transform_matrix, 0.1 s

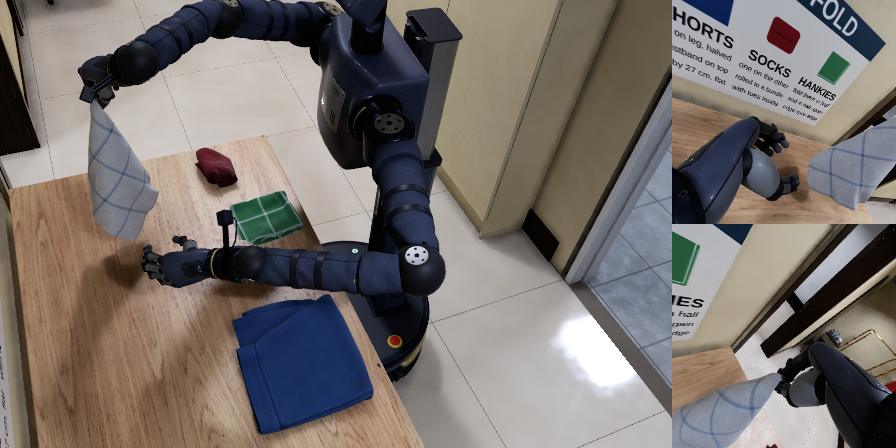R 625 6 1193, 7 -25 -97, 57 -78 24, 0, tips 17 44 123, 23 52 126, 8 49 126, -13 47 122, -27 48 109. L 558 262 1011, 26 -87 -41, -96 -28 0, 42, tips 15 -19 124, 21 -75 125, 4 -75 125, -12 -76 122, -28 -78 109. Base. Camera 552 1165 2046, -25 -62 -74, -95 31 6
right matrix: 0.818 0.571 0.068 0.625 0.568 -0.784 -0.249 0.006 -0.088 0.242 -0.966 1.193; gripper: 0.000; thumb: 0.017 0.044 0.123; index: 0.023 0.052 0.126; middle: 0.008 0.049 0.126; ring: -0.013 0.047 0.122; little: -0.027 0.048 0.109
left matrix: 0.112 -0.959 0.260 0.558 -0.396 -0.283 -0.874 0.262 0.911 -0.005 -0.412 1.011; gripper: 0.042; thumb: 0.015 -0.019 0.124; index: 0.021 -0.075 0.125; middle: 0.004 -0.075 0.125; ring: -0.012 -0.076 0.122; little: -0.028 -0.078 0.109
base: 0.000 0.000 0.000

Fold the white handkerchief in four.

right matrix: 0.798 0.598 0.077 0.623 0.596 -0.764 -0.246 0.006 -0.089 0.242 -0.966 1.193; thumb: 0.020 0.073 0.108; index: 0.019 0.032 0.117; middle: 0.005 0.038 0.120
left matrix: 0.112 -0.959 0.260 0.558 -0.396 -0.283 -0.873 0.262 0.911 -0.005 -0.412 1.011; gripper: 0.041; thumb: 0.015 -0.018 0.124
